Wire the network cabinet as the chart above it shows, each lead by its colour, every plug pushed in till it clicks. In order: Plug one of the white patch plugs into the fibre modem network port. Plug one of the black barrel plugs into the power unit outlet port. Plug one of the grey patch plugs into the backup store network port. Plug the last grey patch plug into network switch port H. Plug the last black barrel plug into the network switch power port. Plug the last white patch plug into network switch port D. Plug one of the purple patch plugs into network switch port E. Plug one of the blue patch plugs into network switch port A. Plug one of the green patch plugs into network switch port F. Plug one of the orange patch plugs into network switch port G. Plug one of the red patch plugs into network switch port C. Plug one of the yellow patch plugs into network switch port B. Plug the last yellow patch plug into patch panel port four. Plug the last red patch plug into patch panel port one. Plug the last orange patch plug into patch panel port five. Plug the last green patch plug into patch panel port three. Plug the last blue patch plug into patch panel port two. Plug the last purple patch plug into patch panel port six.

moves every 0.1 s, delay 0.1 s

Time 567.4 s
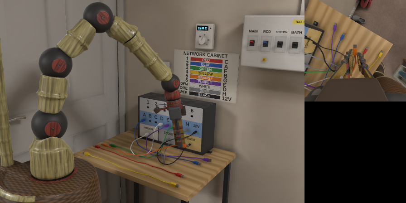C515 R531636577518598499493500400012e447499540

R490478518500481500500
R489485523500481500500
R490491528500482500500
R491495532500482500500
R492497535500481501500
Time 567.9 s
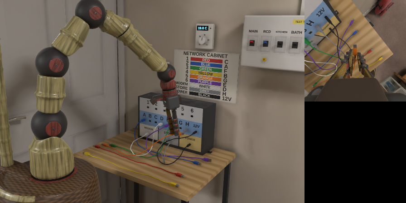C515 R526626587517598505530500405012e441496540

R494498537501481501500
R497499537501481500500
R500499538501482500500
R502500539501482500500
R504505537501482500500
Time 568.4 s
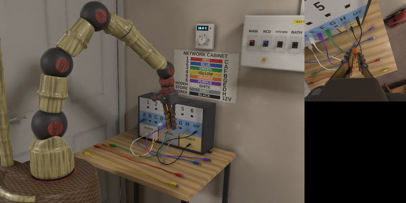C515 R524626607514599510560500420012e445499547

R505510533501483500500
R507515527501486499500
R507517522501489499500
R506516515501493499500
R505512510
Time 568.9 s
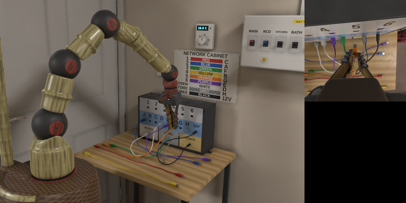C515 R527631622510599513579500438012e452506557

R503506505
R501503502
R501500501
hold
hold
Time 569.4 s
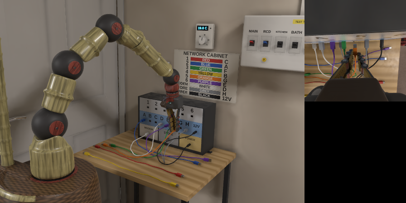C515 R529637627510598514581500442012e455510560

hold
hold
R500498500500499501500
R502497501
R503498503501499501500
R502498504
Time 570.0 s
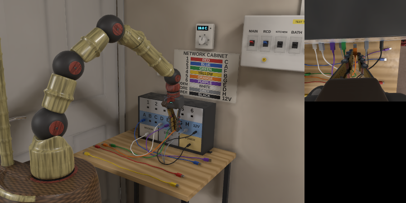C515 R530636627509599514582501442012e456510560

R502498503
R502497504
R502498504
R503499505
R504498506
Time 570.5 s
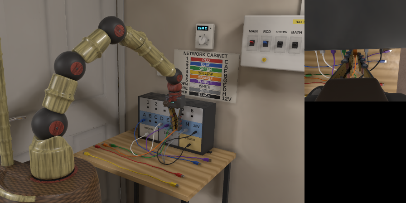C515 R532636629508599515582501443012e457511562

R505498508
R506498510
R507497511
R506497510
hold
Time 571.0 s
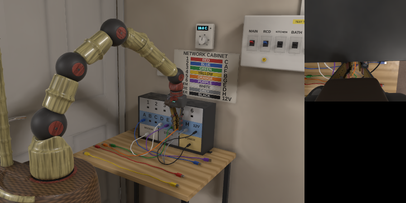C515 R533637631507599513582502443012e459514564

R502497504
R500497501
R499498499
R498498498
hold
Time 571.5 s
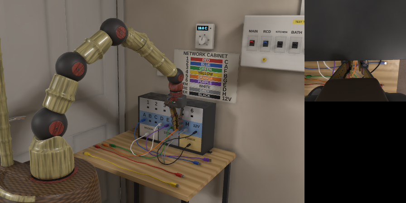C515 R533637631508599515582502443012e459513563

hold
R498497499500500500510
hold
hold
hold
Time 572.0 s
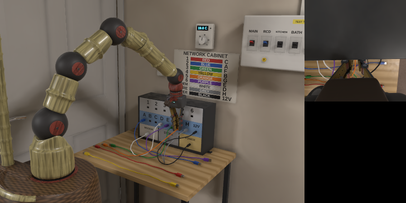C515 R533637631509599515582501443012e458513563

hold
hold
hold
hold
R498497499
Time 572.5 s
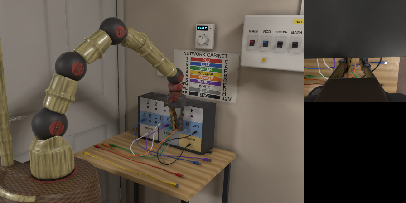C515 R533636631509599515582502443022e458512563

R498494498
R494488497500498500500
R489482497500496500500
R481479497500492499500
R471480497500488499500
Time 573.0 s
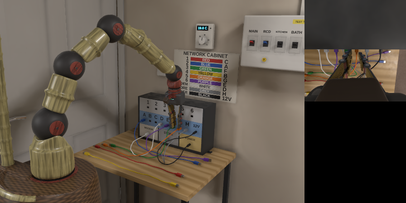C515 R530632630508598515584501446022e456510561

R461484498500485500500
R454490499499483500500
R451495500499482500500
R449497502500481501500
R448498503500481501500
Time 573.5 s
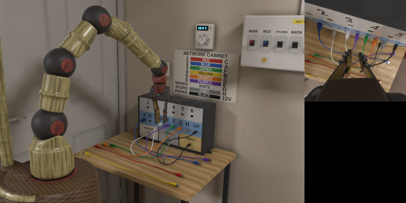C515 R509626630505598517596500472022e444502556

R448499503500481501500
R448499504500481500500
R448498504500481500500
R448499504500482501500
R449499505500482501500
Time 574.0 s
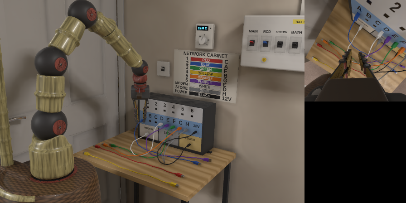C515 R482626632500598517600499506022e431497552

R449499505500481501500
R449499506500481501500
R450502505500481501500
R451505506500481501500
R453511505500481501500
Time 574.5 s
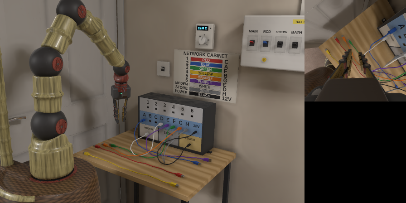C515 R455627635494599516592499539022e422495550

R456518505501481501500
R461526504501482501500
R466533502500482501500
R472536501500482501500
R478539501501484501500
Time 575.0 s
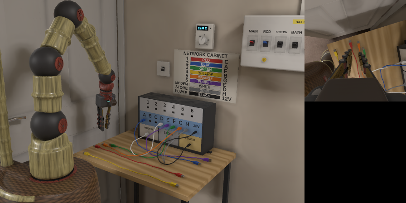C515 R434640637489599512574500567022e418497556

R485536501501487501500
R491531499501490501500
R496521499501494500500
R498513499
R499505499500499500500
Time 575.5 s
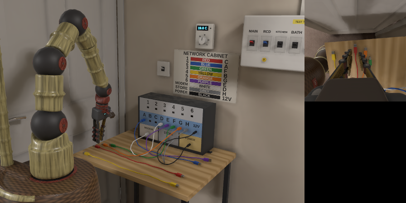C515 R428656638487599511560500580022e419505567

hold
R501499499
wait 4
R501498499
hold
hold
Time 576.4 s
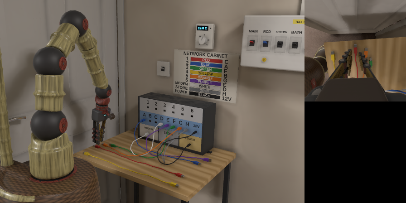C515 R428657638486599510560500580022e419506569

hold
R501503499
R501509499500499500500
R501515499
R501516500
R501513499
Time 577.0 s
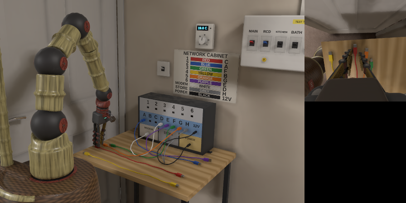C515 R428662638486599510559500580022e420508571

R501507499
R500502499
hold
R500499499501500500477
hold
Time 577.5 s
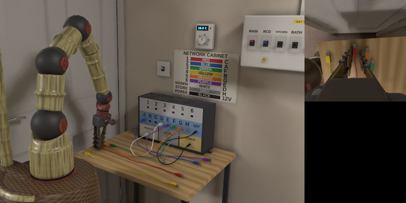C515 R429665638486599510559500581022e421511574

hold
hold
R500499499
hold
hold
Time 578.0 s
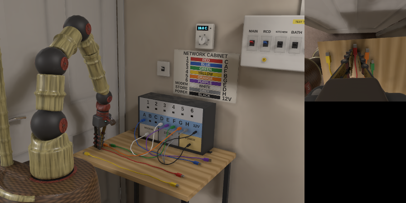C515 R429665638486598511559500580013e421511574

hold
hold
hold
hold
R501495499
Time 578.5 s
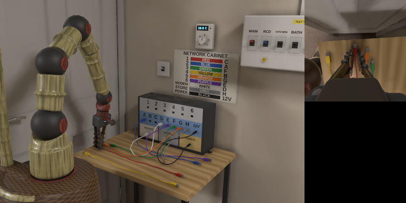C515 R428665638486598511559499580012e421511574

R501491499
R501485498500502500500
R501480497500504500500
R503474496500508501500
R505470495500512501500
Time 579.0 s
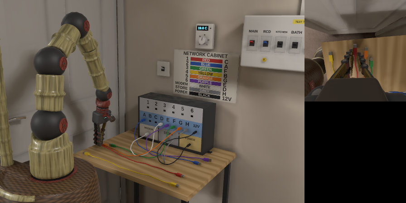C515 R429659638487598512563499578012e420508570

R507469494499515500500
R508469494499517500500
R510470494499518500500
R512470495500519500500
R515471496500519500500
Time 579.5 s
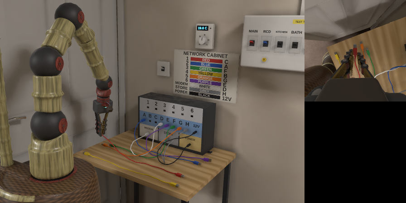C515 R433644635490598515582500557012e418499558

R518473495500519500500
R522475496500519500500
R526478496500518500500
R529480497499518500500
R532482498499519500500
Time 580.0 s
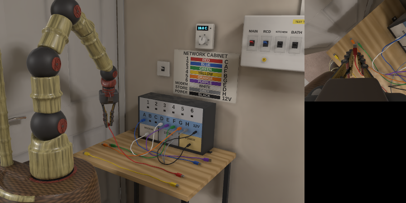C515 R444632634495598518597500526012e417494549

R534486499500519499500
R536489501500518499500
R537492502500519499500
R539494504500519500500
R540497506500519500500
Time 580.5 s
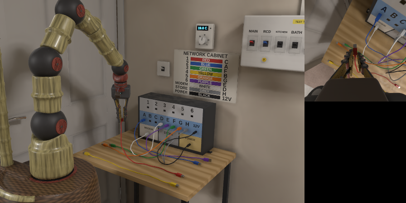C515 R462626635501598517600500492012e421494549

R542498508500519499500
R542499511500518499500
R541500513500518499500
R539505514500518499500
R536510515500517499500
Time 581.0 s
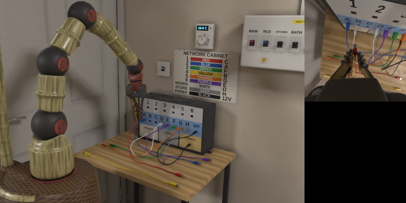C515 R482626640506599516593500462012e430498556

R530515515501514499500
R522517514501511499500
R514516510501506499500
R508512508501503499500
R504508505
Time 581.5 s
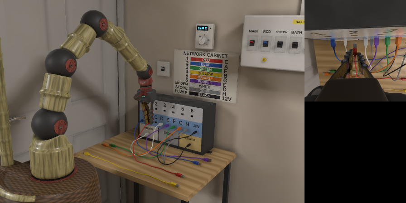C515 R496635648510599514582500442012e439506567

R502503503
R501501501
hold
hold
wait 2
R500498500499499500500
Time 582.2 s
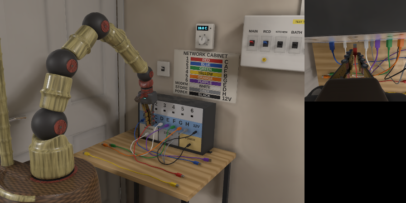C515 R497637650511598514581500442012e440508569

R501497501499498500500
R502497502
R503498503
R503498503
R503498503
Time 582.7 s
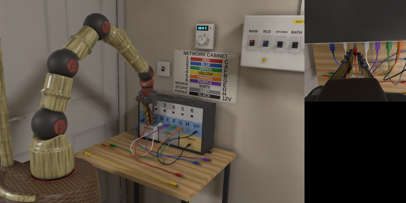C515 R498636651510599513582499443012e441508570

R503499503
R503499504
R505498506
R506498508
R507498509500500499500
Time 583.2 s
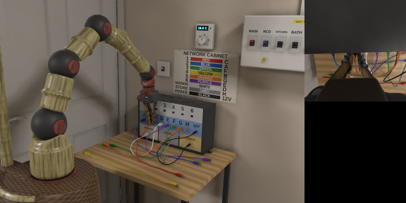C515 R500636654510599513582499443012e442510572

R507498510
hold
hold
R503497503
R501498500
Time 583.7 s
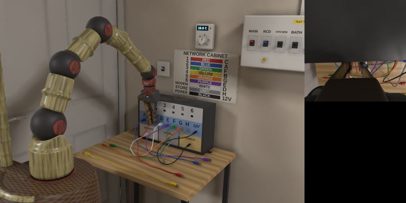C515 R501636655510599511582498443012e444512574

R499498498
R498498497
hold
hold
R499498497500500500510
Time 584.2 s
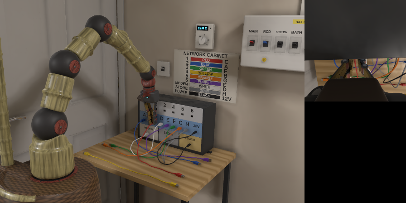C515 R500637655511599513582499443012e442510573

hold
hold
hold
hold
R499498498
hold
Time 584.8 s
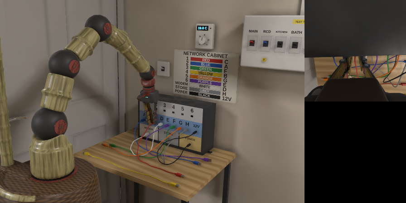C515 R500636654511599513582498443021e442510572

hold
R500497499
R499493498
R496488496501498500500
R492483494501495500500
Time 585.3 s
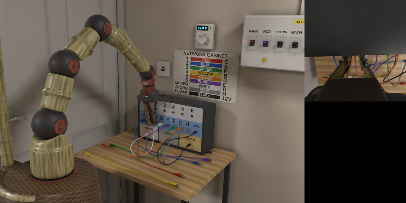C515 R500635654511599513582498443022e442510572

R487479491500492500500
R480479489500488500500
R473484486500485501500
R468490483500483501500
R465495482500482500500
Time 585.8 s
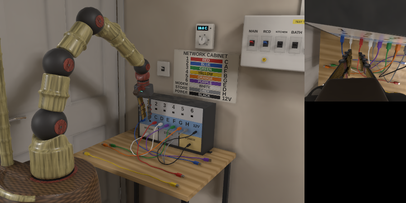C515 R490627649508598516592499461022e436503564

R463498481500481500500
R462499481500481501500
R462499481499481501500
R462499481499481501500
R462499481500481501500
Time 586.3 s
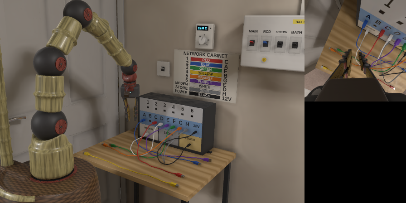C515 R470626639502598517600499494022e427497554

R463502481500481501500
R464506482500481501500
R466511482499481501500
R467515483499481501500
R468519483500482501500
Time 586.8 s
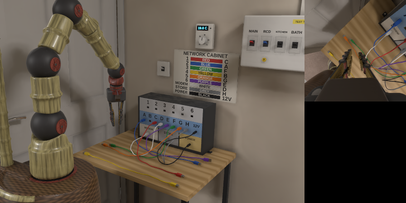C515 R451630630496599517596499528022e419494547

R468521483500482501500
R468521483500481501500
R468521484500481501500
R469521484500481501500
R469522483500481501500
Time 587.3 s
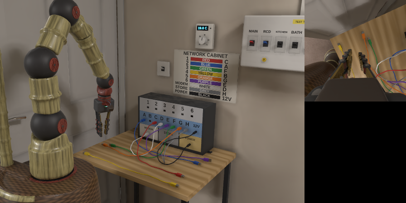C515 R436641623491599514583500555022e416495547

R470521484500482501500
R472522484500484501500
R478520488500487501500
R484518491500490501500
R490513494500494500500
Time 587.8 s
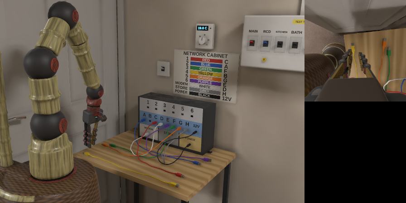C515 R421654615486599510562501579022e414499551

R496508496501497500500
R499504498
hold
hold
hold
R501502499
